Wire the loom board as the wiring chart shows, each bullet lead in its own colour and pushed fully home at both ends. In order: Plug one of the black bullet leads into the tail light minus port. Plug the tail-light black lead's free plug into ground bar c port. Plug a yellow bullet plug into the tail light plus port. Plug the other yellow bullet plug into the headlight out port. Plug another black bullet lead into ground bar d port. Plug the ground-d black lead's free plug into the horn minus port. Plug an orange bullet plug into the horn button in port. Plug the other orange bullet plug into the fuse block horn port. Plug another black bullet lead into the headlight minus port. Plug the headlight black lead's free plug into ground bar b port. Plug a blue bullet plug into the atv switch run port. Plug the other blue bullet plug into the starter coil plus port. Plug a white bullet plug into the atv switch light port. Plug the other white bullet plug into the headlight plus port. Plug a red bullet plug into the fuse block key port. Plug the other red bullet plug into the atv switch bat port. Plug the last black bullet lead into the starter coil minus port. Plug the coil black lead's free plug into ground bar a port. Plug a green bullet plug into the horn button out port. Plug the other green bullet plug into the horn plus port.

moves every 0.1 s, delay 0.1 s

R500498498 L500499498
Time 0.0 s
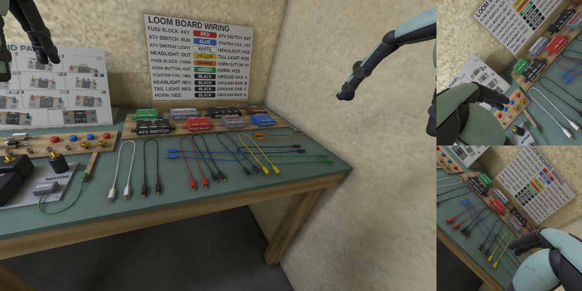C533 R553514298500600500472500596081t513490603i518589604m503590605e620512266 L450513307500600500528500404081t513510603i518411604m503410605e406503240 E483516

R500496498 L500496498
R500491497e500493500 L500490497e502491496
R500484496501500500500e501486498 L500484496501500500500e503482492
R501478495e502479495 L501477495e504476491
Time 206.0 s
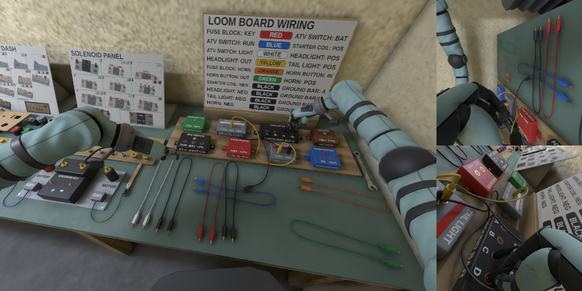C548 R581620381501600506409499541000t511531604i514548605m505538553e601573299 L471596329524577559407500538012t514478590i514443592m505464562e384570270 E497543

R502506499
R501498499
R501495499
hold
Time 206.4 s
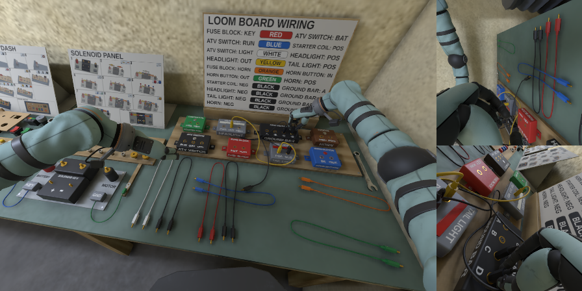C548 R581621381502600505409500541000t508531604i514547605m505538553e600573299 L471596329524577559407500538012t514478590i514443592m505464562e383570269 E497543

R501495498
Rt508530484i506470482
hold
hold
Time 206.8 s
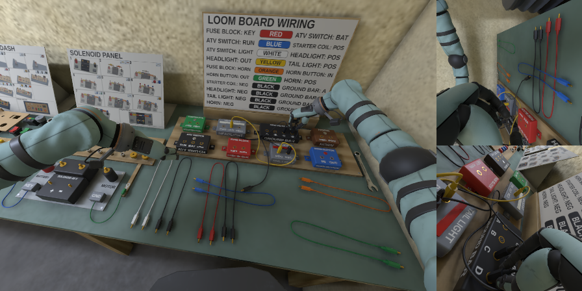C548 R581620380502600505409500540000t509531604i514547605m505538553e601573298 L471596328524577559407500538012t514478590i514443592m505464562e383570268 E497543

R501499498t508532483i506468480
R501503497t508533481i507466478
R502507497t509534481
R503511498
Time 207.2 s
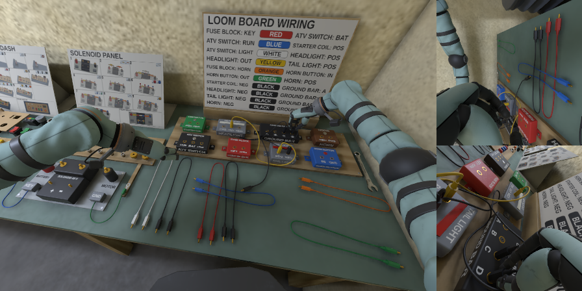C548 R581621380502600505409499541000t508531604i514547605m505538553e601573298 L471596328524577559407500538012t514478590i514443592m505464562e383570269 E497543

R503511499
R504508499
R503502500
R503495500
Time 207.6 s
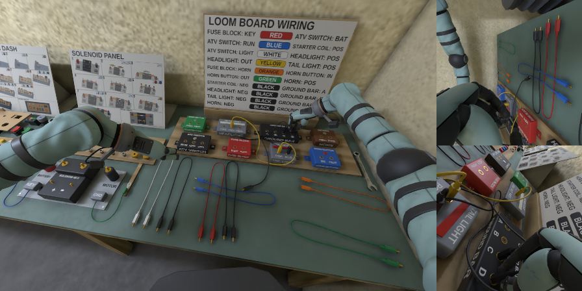C548 R581622381502600506409499541000t503532603i515545605m505538553e601574300 L471596329524577559407500538012t514478590i514443592m505464562e384571270 E497543

R503494500
hold
hold
hold
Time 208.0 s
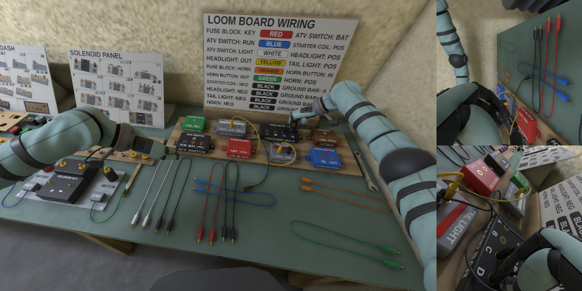C548 R581621380502600505409500540000t504531603i515545605m505538553e601574298 L471596328524577559407500538012t514478590i514443592m505464562e383570269 E497543

R502495499
hold
Rt513534482i505469479
Rt511525489i503477487m500499502
Rt510506498i500496497m500500505
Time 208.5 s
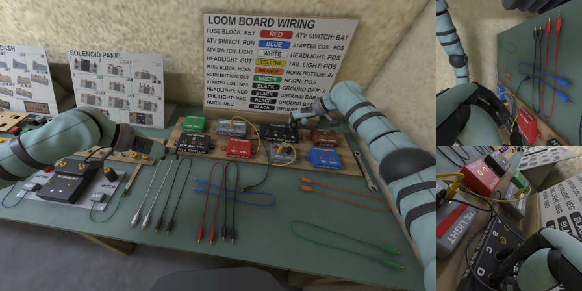C548 R581621380502600505409500540000t504532603i515545605m505538553e601574298 L471596328524577559407500538012t514478590i514443592m505464562e383570268 E497543

Rt509492501i498510500m500498507
Rt509490502i498512501m500499507
Rt508490501i497511500m500500503
Rm500500503
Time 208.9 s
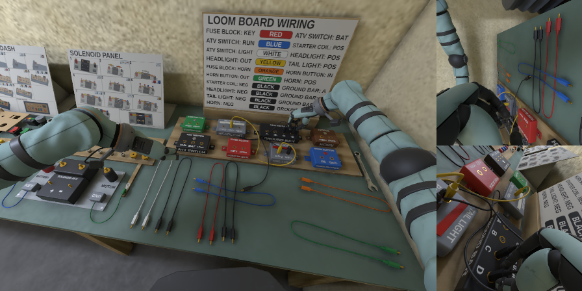C548 R581620380502600505409500541005t511527604i514552605m505536559e601573298 L471596328524577559407500538012t514478590i514443592m505464562e383570268 E497543

Rt501497500i499501500m500501504
Rm500500502
hold
Rt499500500
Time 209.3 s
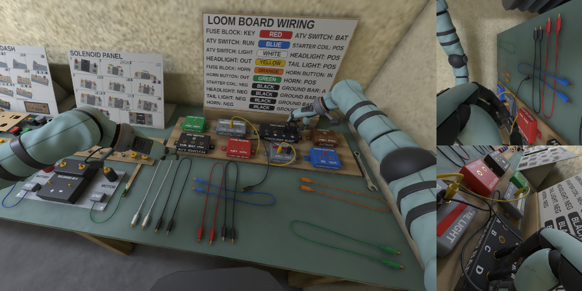C548 R581620380502600505409500540013t514521604i512558605m505536563e601573298 L471596328524577559407500538012t514478590i514443592m505464562e383570269 E497543

hold
R500498498
R500493498
R500487498
R500481499
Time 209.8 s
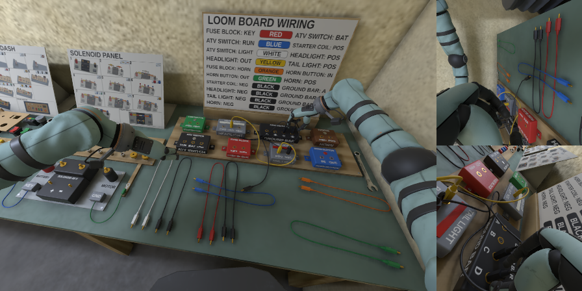C548 R581619380502600505409500541013t513521604i512557605m505536562e601573298 L471596328524577559407500538012t514478590i514443592m505464562e383570269 E497543

R500477498t500501500e503487502
R499474498
R500474498
R500484498
